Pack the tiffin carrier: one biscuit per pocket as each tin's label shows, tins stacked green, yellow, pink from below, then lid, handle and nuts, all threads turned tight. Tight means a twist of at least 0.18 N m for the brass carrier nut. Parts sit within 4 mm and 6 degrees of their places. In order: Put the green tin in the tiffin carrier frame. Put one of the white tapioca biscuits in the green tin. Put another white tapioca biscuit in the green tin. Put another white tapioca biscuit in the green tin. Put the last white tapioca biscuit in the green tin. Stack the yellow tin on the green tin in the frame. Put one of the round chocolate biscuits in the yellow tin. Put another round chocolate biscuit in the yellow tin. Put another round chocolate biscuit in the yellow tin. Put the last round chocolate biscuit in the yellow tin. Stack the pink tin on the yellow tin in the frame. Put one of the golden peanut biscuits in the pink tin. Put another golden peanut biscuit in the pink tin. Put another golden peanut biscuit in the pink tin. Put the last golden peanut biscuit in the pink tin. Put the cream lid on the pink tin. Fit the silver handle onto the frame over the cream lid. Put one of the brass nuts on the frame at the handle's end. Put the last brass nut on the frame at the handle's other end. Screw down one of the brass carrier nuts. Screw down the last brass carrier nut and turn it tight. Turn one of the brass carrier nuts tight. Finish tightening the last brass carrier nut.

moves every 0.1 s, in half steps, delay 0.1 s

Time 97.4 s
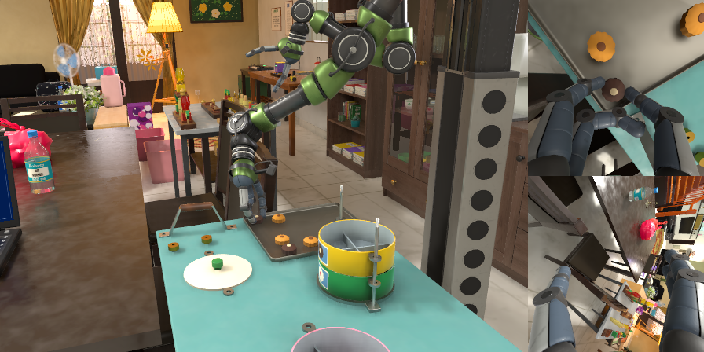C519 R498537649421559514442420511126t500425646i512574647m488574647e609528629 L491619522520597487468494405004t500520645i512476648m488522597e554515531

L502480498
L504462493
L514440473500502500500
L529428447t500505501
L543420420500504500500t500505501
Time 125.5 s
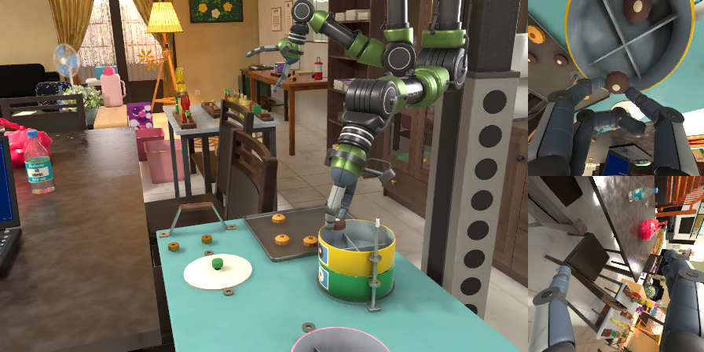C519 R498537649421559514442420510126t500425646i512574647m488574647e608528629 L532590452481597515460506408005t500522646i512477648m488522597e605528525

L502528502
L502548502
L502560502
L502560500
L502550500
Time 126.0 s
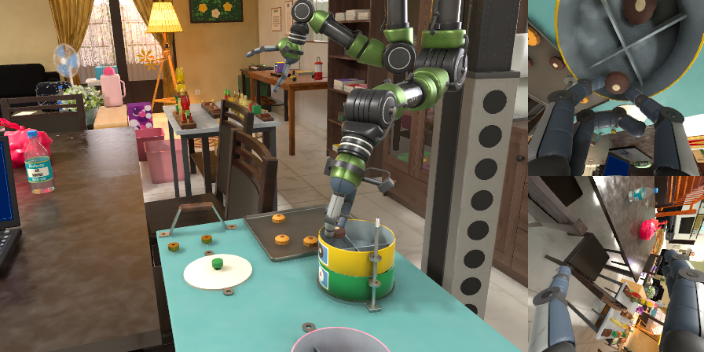C519 R498537649421559514442420510126t500425646i512574647m488574647e608528629 L531597452481597515460507408005t500522646i512477648m488522597e604528524

L502532500
hold
L502506500
hold
hold
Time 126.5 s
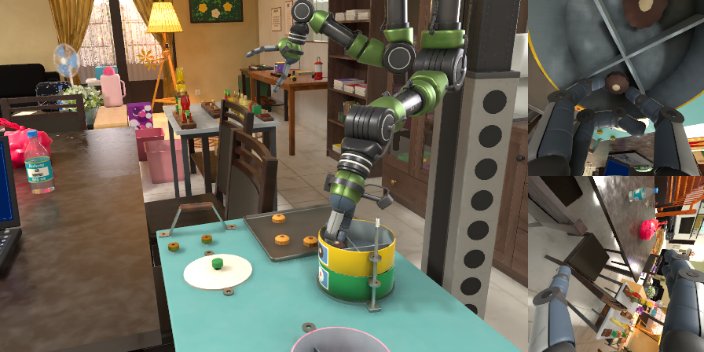C519 R498537649421559514442420510126t500425646i512574647m488574647e608528629 L531603452481597515460507408005t500522646i512477648m488522597e604528524

hold
Lt500498500i500494500
Lt500497500
Lt500497500i500494500
Li500496500
Lt500501500i500499500
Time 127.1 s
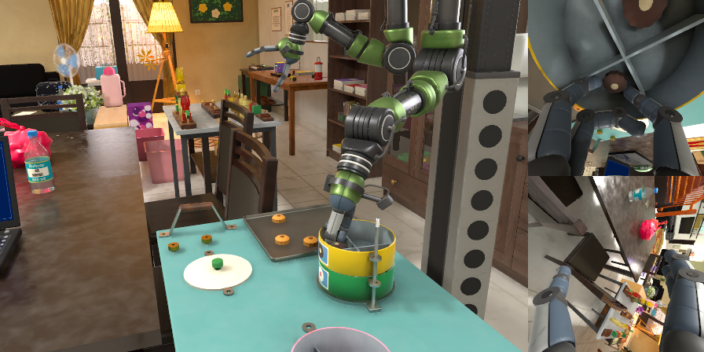C519 R498537649421559514442420510126t500425646i512574647m488574647e608528629 L531603452481597515460506408005t500519646i512471648m488522597e604528524

Li500502500
Li500503500
Lt500501500
Li500501499
Li500500499
Li500499499
Li500499499
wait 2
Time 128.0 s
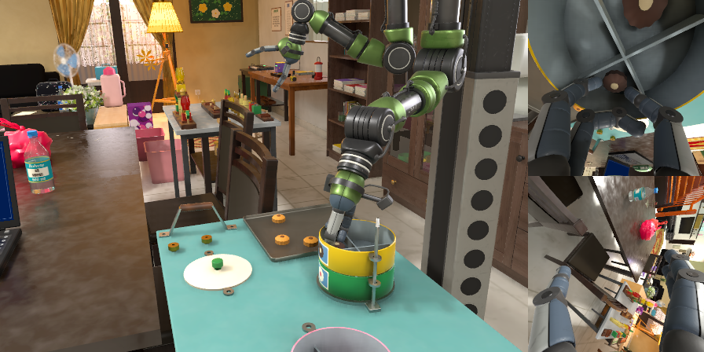C519 R498537649421559514442420510126t500425646i512574647m488574647e608528629 L531603452481597515460506408006t500521646i512472647m488522597e604528524

L502478500
L502456500
L500428502500498502500
L497414503500494502500
L479424512500492500500
L462448522500490500500
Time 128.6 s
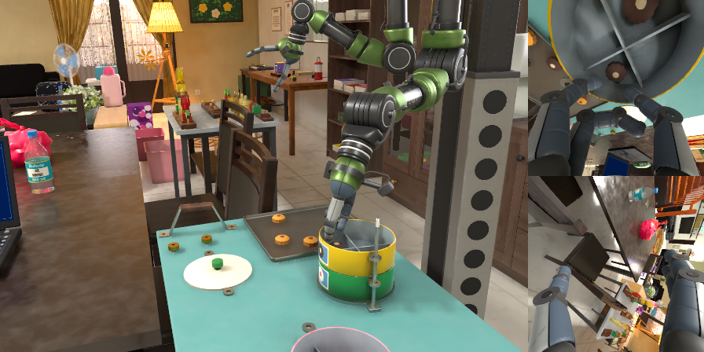C519 R498537649421559514442420510126t500425646i512574647m488574647e608528629 L531593452480597514462506408006t500521646i512472647m488522597e605528525

L449480544500488500500
L450502567500484500500
L471512598500478500500
L499512623500472500500
L527512635500468502500
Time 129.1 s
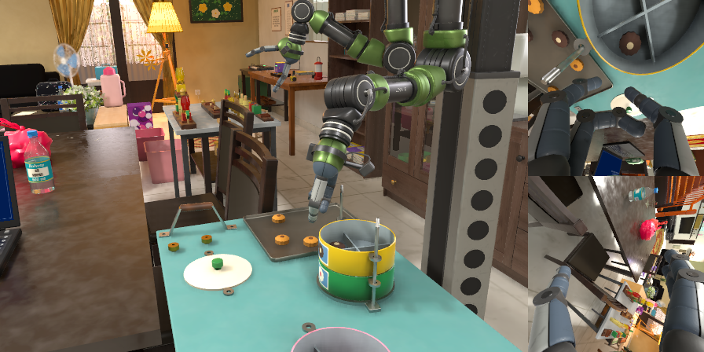C519 R498537649421559514442420510126t500425646i512574647m488574647e608528629 L523589460480597513470506405006t500521646i512472647m488522597e606528525

L546516638502466502500
L560526633502466502500
L568536626502468500500
L575546620500478500500
L577554612500490500500
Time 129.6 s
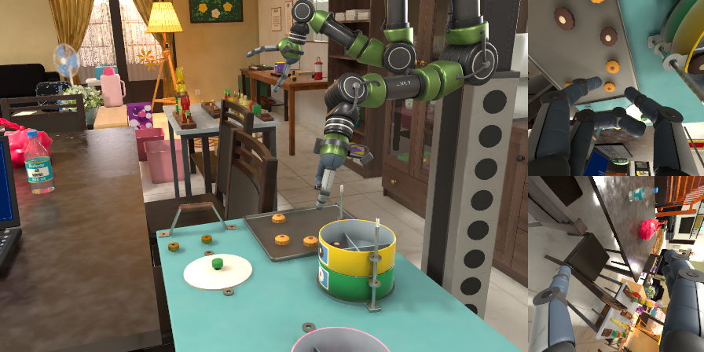C519 R498537649421559514442420511126t500425646i512574647m488574647e608528629 L531594489477597508492506400006t500521646i512472647m488522597e628524529

L577564602500506500500
L571570592502516500500
L556568568502520500500
L537560545502516500500
L521542525
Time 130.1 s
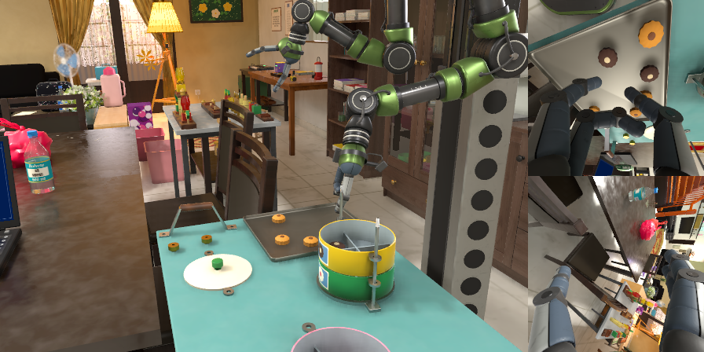C519 R498537649421559514442420511126t500425646i512574647m488574647e608528629 L543605506478597508489505401006t500521646i512472647m488522597e639521522

hold
hold
hold
hold
hold
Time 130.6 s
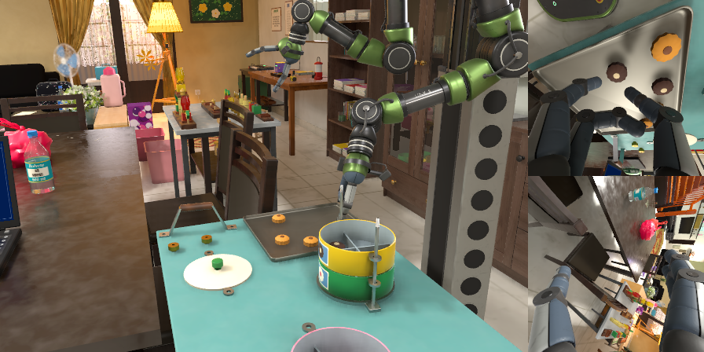C519 R498537649421559514442420511126t500425646i512574647m488574647e608528629 L546611509478597509485506401006t500521646i512472647m488522597e640520520

Li500495500
hold
hold
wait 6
L500510498
L498522498
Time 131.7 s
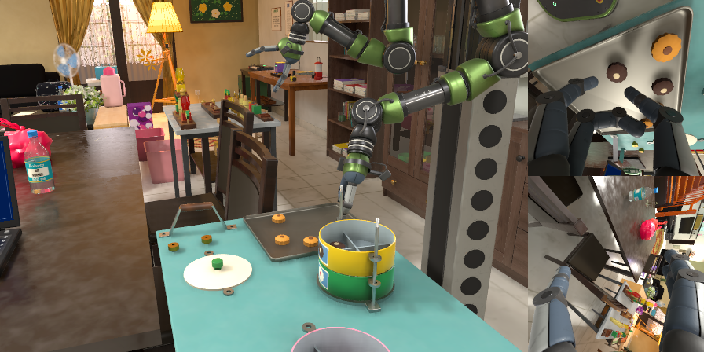C519 R498537649421559514442420511126t500425646i512574647m488574647e608528629 L546611509478597509485506401009t500521646i512467647m488522597e640520520

L498534498
L498538498
L502534502
L503526505
hold
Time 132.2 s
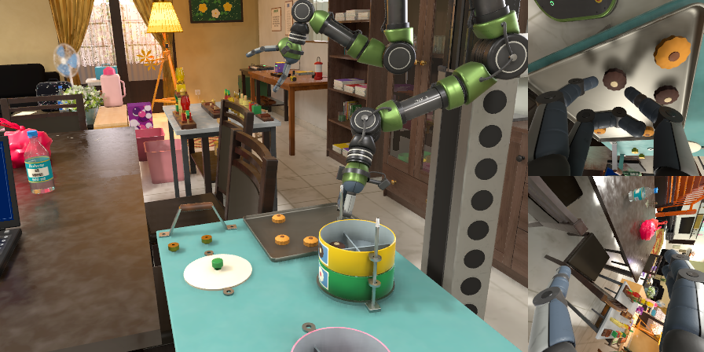C519 R498537649421559514442420511126t500425646i512574647m488574647e608528629 L546617509478597509485506401009t500521646i512467647m488522597e637521521

hold
hold
L502500500
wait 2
Li500505501
hold
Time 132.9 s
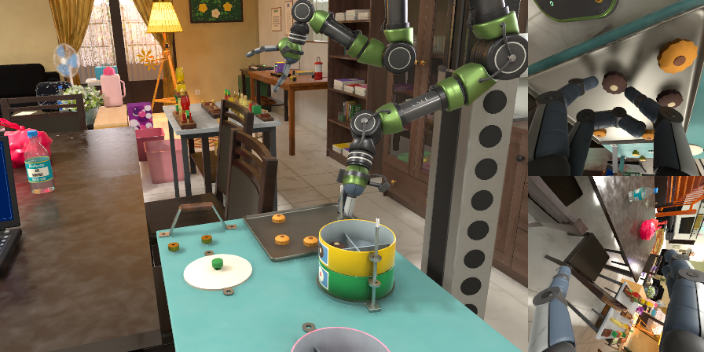C519 R498537649421559514442420511126t500425646i512574647m488574647e608528629 L546618509478597509485506401009t500521646i512468647m488522597e637522520

Li500505500
Li500506500
Li500506500
Li500506500
Li500507499
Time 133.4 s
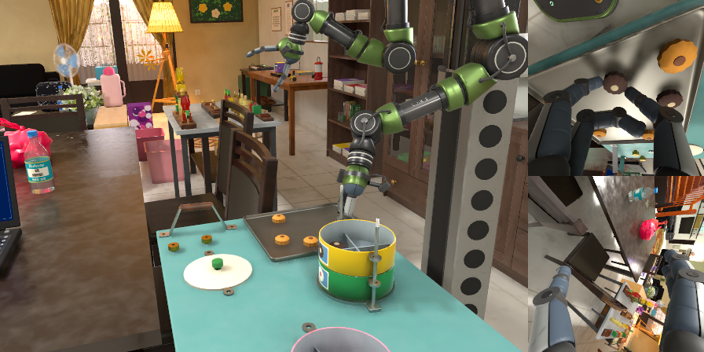C519 R498537649421559514442420511126t500425646i512574647m488574647e608528629 L546618509478597509485506401006t500521646i512475648m488522597e637522520

hold
Lt500498499
Lt500497499
Lt500495498
Lt500495498
hold
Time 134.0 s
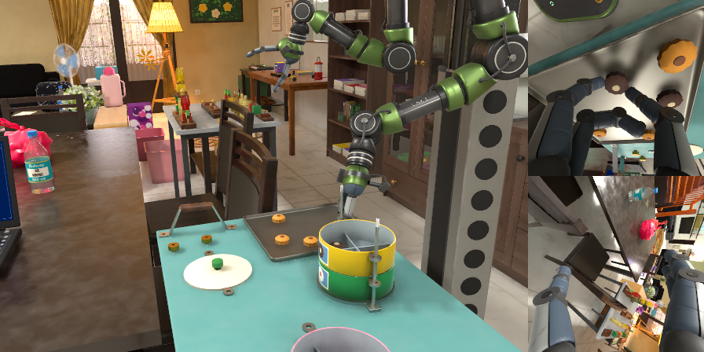C519 R498537649421559514442420511126t500425646i512574647m488574647e608528629 L546618509478597509485506401004t500521645i512476648m488522597e637522520

hold
L500480500
L498460498500496500500
L485434484500486500500
L473416467500476500500
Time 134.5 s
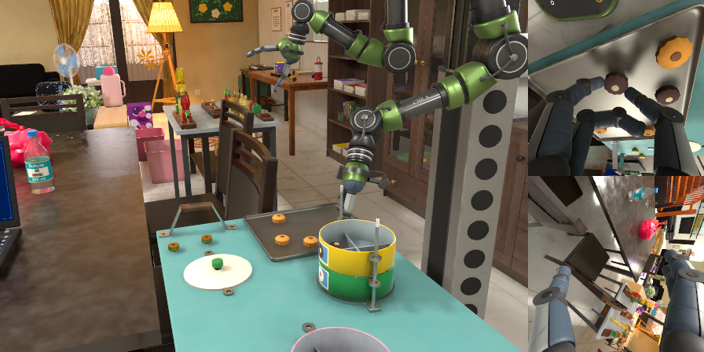C519 R498537649421559514442420511126t500425646i512574647m488574647e608528629 L545614509478597509487506401004t500520645i512476648m488522597e638521520

L456406449500466500500
L445402436500458500500
L438404430500454500500
L434408428500450500500
L437414426500450500500
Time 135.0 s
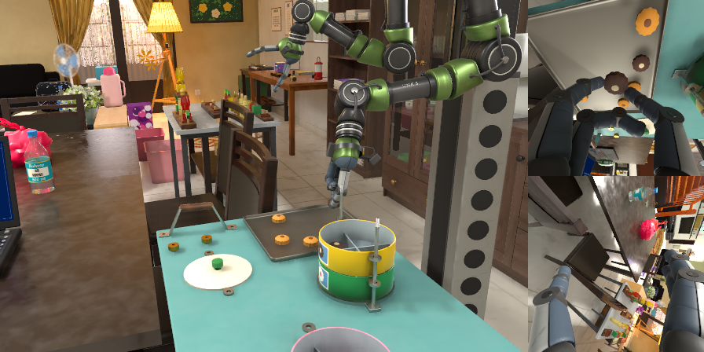C519 R498537649421559514442420511126t500425646i512574647m488574647e608528629 L535596497476597503513506401004t500520645i512476648m488522597e630524525

L439420425500450500500
L445426420500450500500
L450432415500450500500
L462440407498450500500
L472448399498450500500
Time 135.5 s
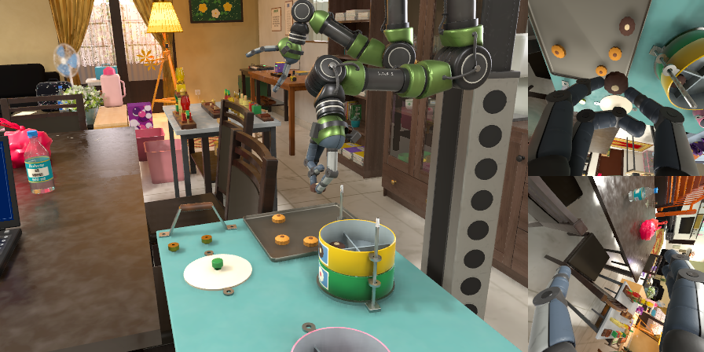C519 R498537649421559514442420511126t500425646i512574647m488574647e608528629 L525582481476597495545507411004t500520645i512476648m488522597e613528524

L488462391498450500500
L502474385500450500500
L520492384500450500500
L535506383500450500500
L547520384498450500500
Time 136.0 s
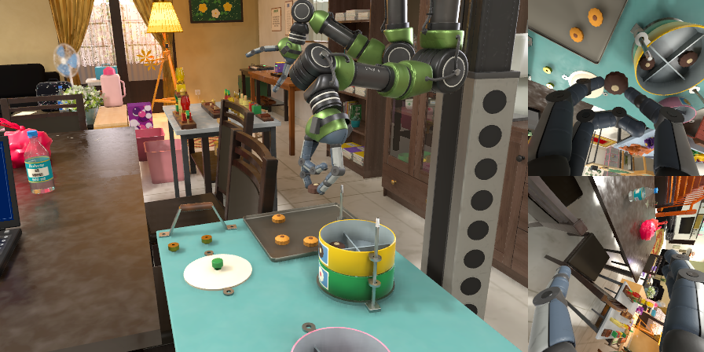C519 R498537649421559514442420510126t500425646i512574647m488574647e608528629 L525578460479597488571507430004t500520645i512476648m488522597e600529520

L553532383498450500500
L554542387498452500500
L552550397500456500500
L543552422500466500500
L529546445498474500500
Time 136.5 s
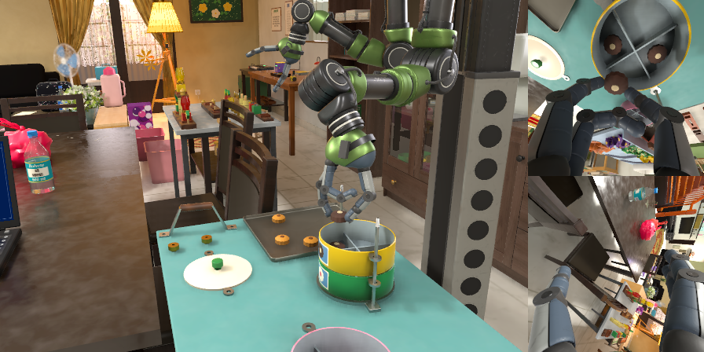C519 R498537649421559514442420510126t500425646i512574647m488574647e608528629 L534586439483597482589507455004t500520645i512476648m488522597e593528514

L517534471
hold
hold
hold
L504498501500500500500
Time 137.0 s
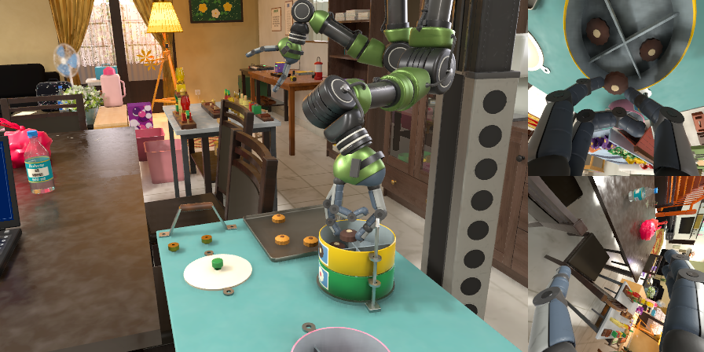C519 R498537649421559514442420510126t500425646i512574647m488574647e608528629 L536590435485597481592506460004t500520645i512476648m488522597e592528512

hold
L502498500
L502502502
L500514502
L499528504500502500500
L499546504
L501558504
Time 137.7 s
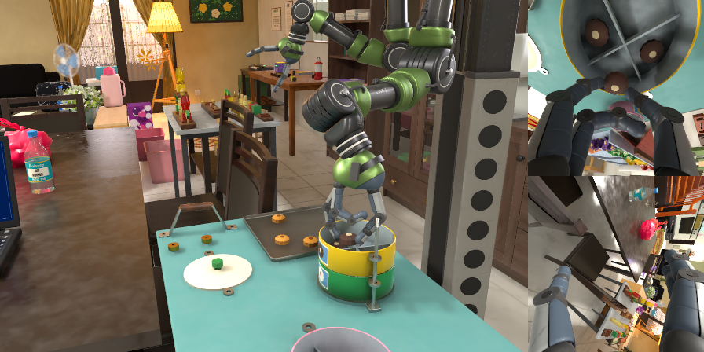C519 R498537649421559514442420510126t500425646i512574647m488574647e608528629 L536593435485597481591506460004t500520645i512476648m488522597e591528512

L502560502
L502550500
L502532500
L502516500
hold
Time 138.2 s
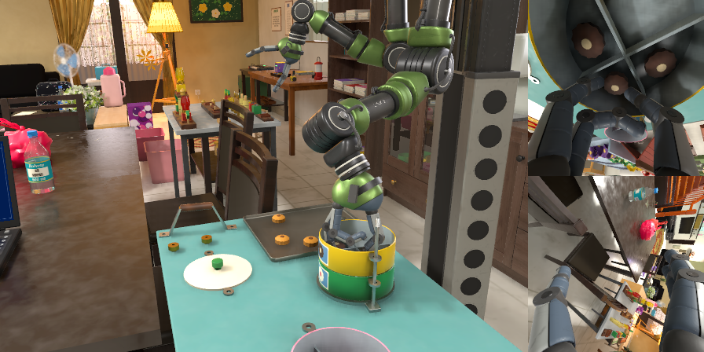C519 R498537649421559514442420510126t500425646i512574647m488574647e608528629 L536602436485597481591506460004t500520645i512476648m488522597e590527510

hold
hold
Lt500501501i500498500
Lt500501502i500496500
Li500495500
Li500498500
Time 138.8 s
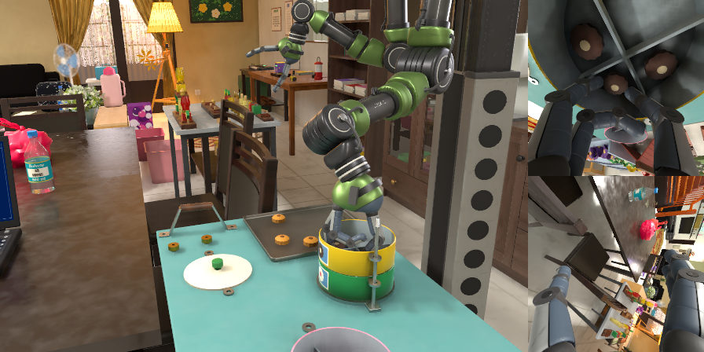C519 R498537649421559514442420510126t500425646i512574647m488574647e608528629 L536603436485597481591506460007t500521646i512473648m488522597e590527510

Lt500499500i500501500
Lt500499499i500503500
Li500502500
Li500500499
Li500499499
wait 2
L502484500i500499500
L502468500
L502444500
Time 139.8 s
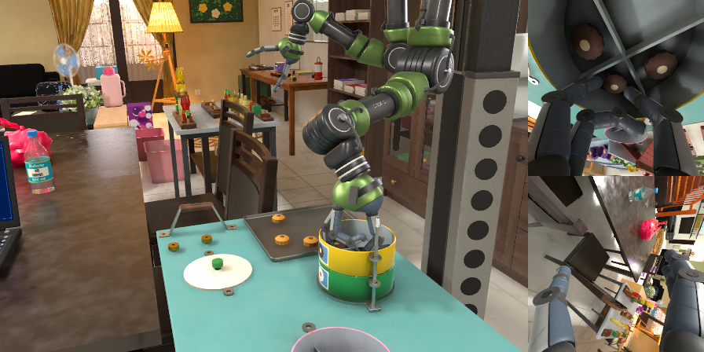C519 R498537649421559514442420510126t500425646i512574647m488574647e608528629 L536602435485597481591506460006t500520646i512473647m488522597e590527511

L502430502
L502430500
L502442502
L502462500
hold
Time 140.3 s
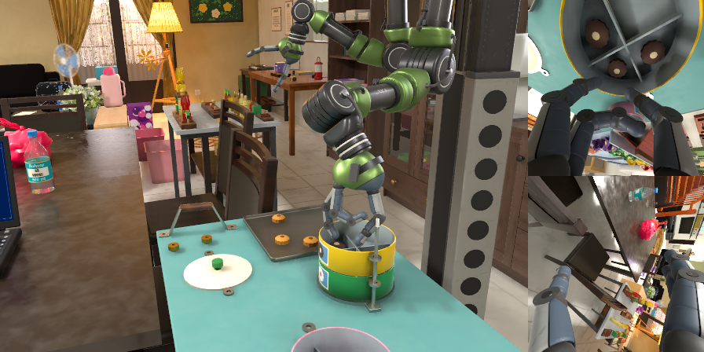C519 R498537649421559514442420510126t500425646i512574647m488574647e608528629 L536590436485597481591506460006t500520646i512473647m488522597e592528512

L502490500
hold
hold
hold
hold
hold
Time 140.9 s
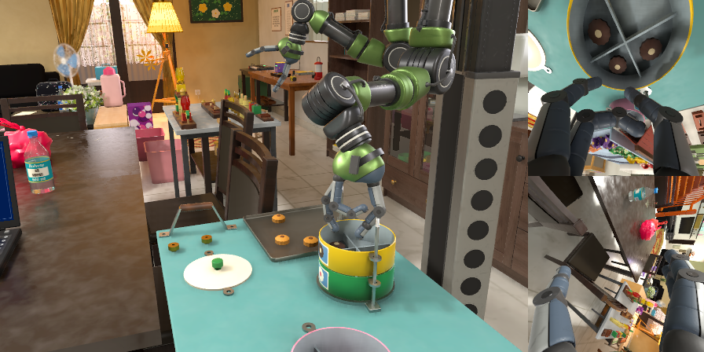C519 R498537649421559514442420510126t500425646i512574647m488574647e608528629 L536589436485597481591506460006t500520646i512473647m488522597e592528512

hold
L502498502
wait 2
Li500513501m500496511
Li500522493m500492515
Li500522492m500490515
Li500521491m500488515
Li500519489m500487514
Li500518487m500486513
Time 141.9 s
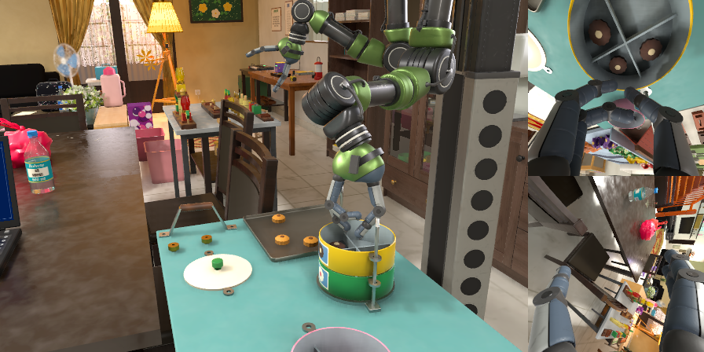C519 R498537649421559514442420510126t500425646i512574647m488574647e608528629 L536589436485597481591506460000t500520646i512496640m488512615e592528512

Li500517486m500484512
Li500513487m500483511
Li500509489m500482510
Li500505491m500485508
Li500503491m500489506
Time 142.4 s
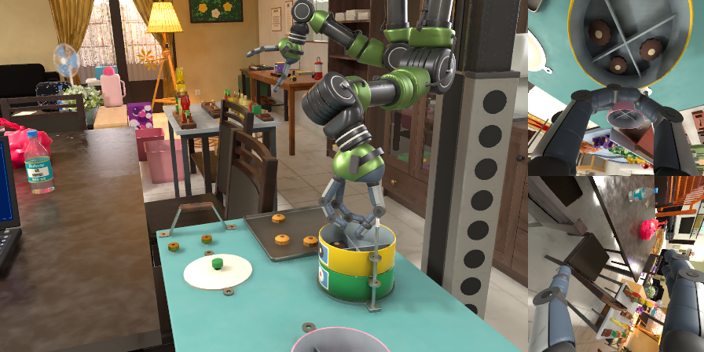C519 R498537649421559514442420510126t500425646i512574647m488574647e608528629 L536589436485597481591506460001t500521646i512519621m488486636e592528512

Li500503491m500491505
Li500503491m500493505
Li500502492m500493505
L503498503i500501492m500493504
L510484509502502498500i500500492m500494503
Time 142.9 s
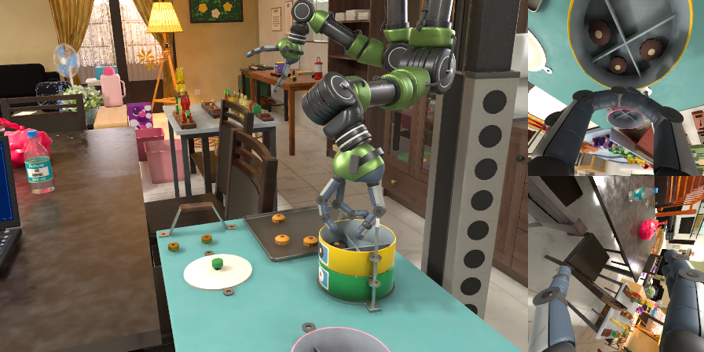C519 R498537649421559514442420510126t500425646i512574647m488574647e608528629 L536589436485597481591506460006t500521646i512523609m488472644e592528512

L521470517505504497500i500499493
L545464537509508496500i500499493
L567466556513510495500i500499495
L587474577516514491500
L594486589519516490500
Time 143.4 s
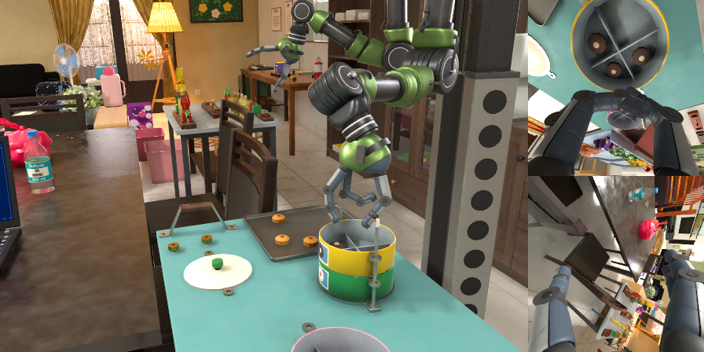C519 R498537649421559514442420510126t500425646i512574647m488574647e608528629 L541584440486598485590506457009t500521646i512522598m488467646e596528515

L587498604521518488500
L568508614521518488500
L534518623522520486500
L500528625522520485500
L467536620522520485500
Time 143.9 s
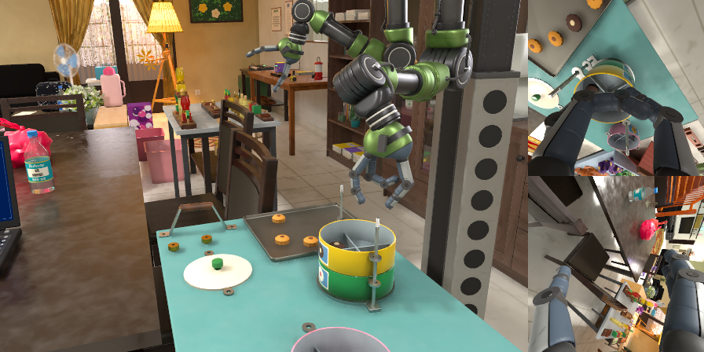C519 R498537649421559514442420511126t500425646i512574647m488574647e608528629 L555584462493600500584506447009t500521646i512521597m488467646e610528528

L444546612522520485500
L432558601522518485500
L432574589522518486500
L442590573520516486500
L457600554517514488500
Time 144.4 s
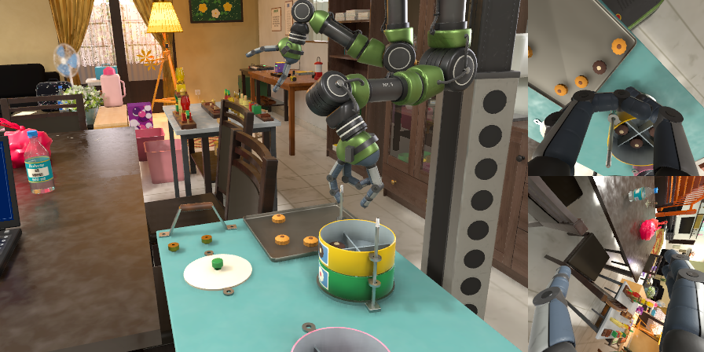C519 R498537649421559514442420510126t500425646i512574647m488574647e608528629 L545595483505599514578505437009t500521646i512521597m488467646e605528522

L474592535512512491500
L485574519510508494500
L494546509
L500524502
hold
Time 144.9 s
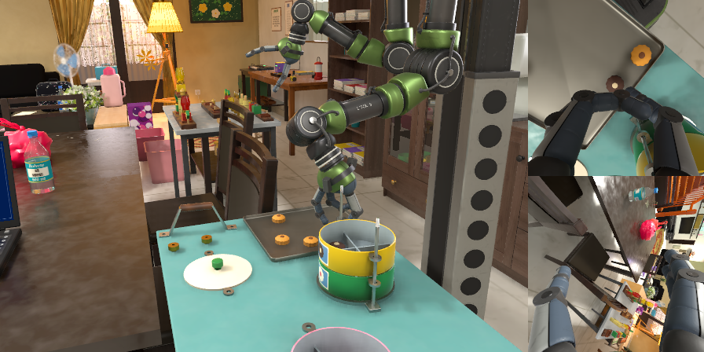C519 R498537649421559514442420510126t500425646i512574647m488574647e608528629 L540610489511597521574506433009t500521646i512521597m488467646e597528519

hold
hold
hold
L507510506
L512520511
L515532514
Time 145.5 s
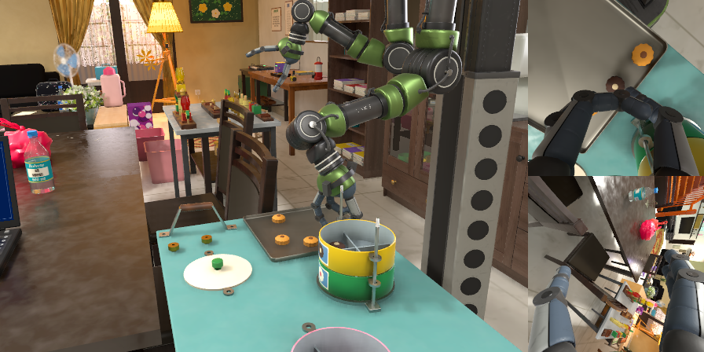C519 R498537649421559514442420511126t500425646i512574647m488574647e608528629 L540611489511597521574506433009t500521646i512521597m488467646e597528519

L514538511
L506534508
L499526506
hold
hold
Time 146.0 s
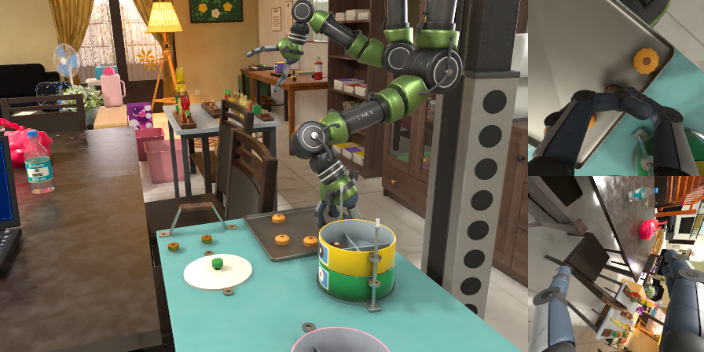C519 R498537649421559514442420511126t500425646i512574647m488574647e608528629 L542617491511597521574506433009t500521646i512521597m488467646e597528519

L500502500
hold
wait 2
Lm500504501
hold
Lm500505501
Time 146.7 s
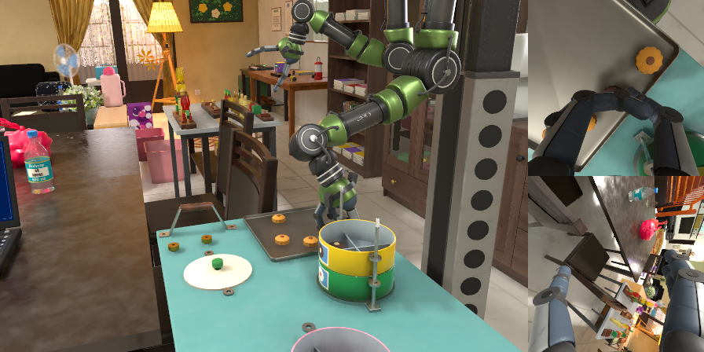C519 R498537649421559514442420511126t500425646i512574647m488574647e608528629 L542618491511597521574506433008t500521646i512521597m488469647e596528519

Lm500506500
Lm500506500
Lm500506500
Lm500506500
Lm500507499
